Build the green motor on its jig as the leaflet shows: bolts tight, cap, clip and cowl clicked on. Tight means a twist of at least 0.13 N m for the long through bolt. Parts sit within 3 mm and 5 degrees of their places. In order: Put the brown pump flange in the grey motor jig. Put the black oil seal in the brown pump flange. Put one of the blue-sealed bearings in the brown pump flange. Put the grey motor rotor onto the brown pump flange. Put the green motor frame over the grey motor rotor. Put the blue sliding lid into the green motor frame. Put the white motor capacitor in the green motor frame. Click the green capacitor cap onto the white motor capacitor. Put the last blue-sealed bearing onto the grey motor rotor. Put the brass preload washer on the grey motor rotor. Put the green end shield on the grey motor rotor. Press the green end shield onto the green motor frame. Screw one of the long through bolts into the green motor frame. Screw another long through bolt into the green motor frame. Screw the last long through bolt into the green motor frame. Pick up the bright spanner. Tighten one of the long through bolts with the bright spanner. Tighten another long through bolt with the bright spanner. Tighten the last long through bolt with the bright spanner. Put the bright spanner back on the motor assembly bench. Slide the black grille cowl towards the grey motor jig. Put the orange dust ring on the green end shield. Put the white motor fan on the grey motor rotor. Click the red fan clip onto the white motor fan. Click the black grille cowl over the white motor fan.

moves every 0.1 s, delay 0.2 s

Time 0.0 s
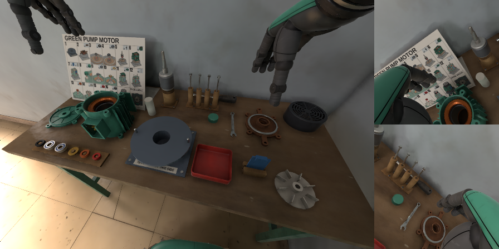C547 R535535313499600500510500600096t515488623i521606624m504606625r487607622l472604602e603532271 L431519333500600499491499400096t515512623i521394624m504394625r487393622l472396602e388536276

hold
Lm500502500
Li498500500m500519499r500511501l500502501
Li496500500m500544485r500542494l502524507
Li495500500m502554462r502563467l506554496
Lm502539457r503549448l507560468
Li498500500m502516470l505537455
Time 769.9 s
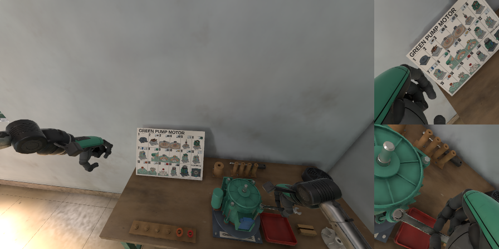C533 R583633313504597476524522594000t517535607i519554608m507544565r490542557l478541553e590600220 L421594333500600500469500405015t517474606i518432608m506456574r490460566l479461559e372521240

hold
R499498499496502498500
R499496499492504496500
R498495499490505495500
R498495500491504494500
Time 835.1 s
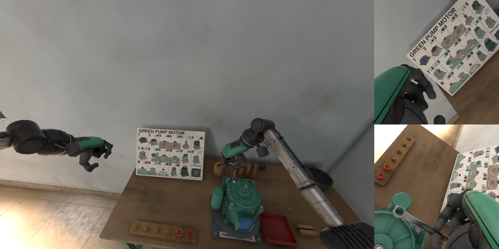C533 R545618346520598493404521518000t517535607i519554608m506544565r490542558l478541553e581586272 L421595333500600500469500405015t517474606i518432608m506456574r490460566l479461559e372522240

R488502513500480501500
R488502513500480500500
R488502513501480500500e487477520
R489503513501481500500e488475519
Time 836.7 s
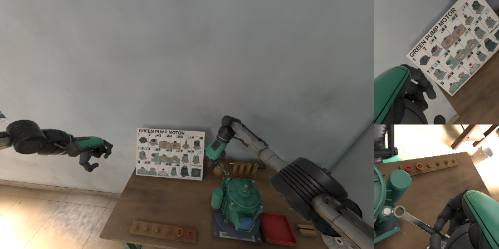C533 R533631360520598507415520452000t517535607i519554608m506544565r490542558l478541553e559564292 L421595333500600500469500405015t517474606i518432608m506456574r490460566l479461559e372522240

R505503493502497504500
R507507491502497504500
R505507493
R502505496
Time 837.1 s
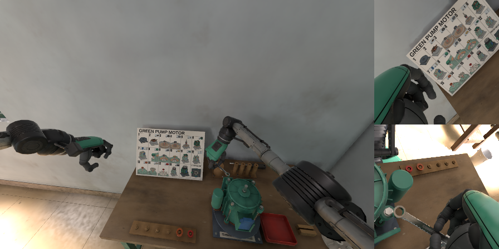C533 R534631358516598509415518450000t517535607i519554608m506544565r490542558l478541553e564569290 L421595333500600500469500405015t517474606i518432608m506456574r490460566l479461559e373522240

R500502499500500501500
hold
hold
hold
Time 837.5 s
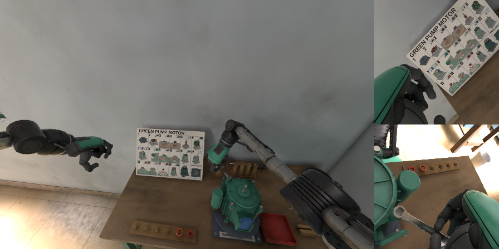C533 R535633357514599510415517449000t517535607i519554608m506544565r490542558l478541553e565570289 L421595333500600500469500405015t517474606i518432608m506456574r490460566l479461559e372522240

R501497498505499503500
R502494497510499507500
R504493495512499510500
R503493496512499510500
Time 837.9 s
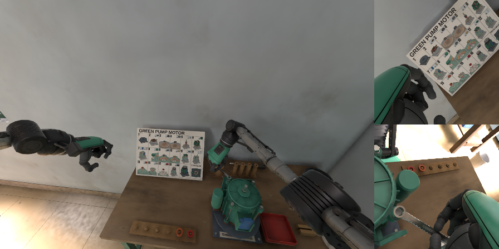C533 R535633357512598514415517449000t517535607i519554608m506544565r490542558l478541553e570574285 L421595333500600500469500405015t517474606i518432608m506456574r490460566l479461559e373522240

R501497498508499506500
R500501499
R499502500
R499502501
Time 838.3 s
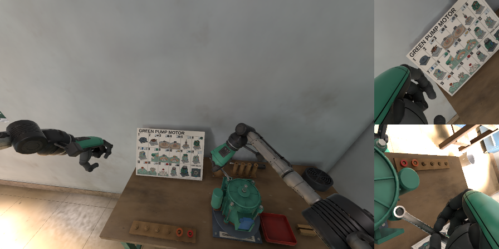C533 R535631356501596527414515451000t517535607i519554608m506544565r490542558l478541553e576580280 L421594333500600500469500405015t517474606i518432608m506456574r490460566l479461559e372522240

hold
R499500501
hold
R499500501
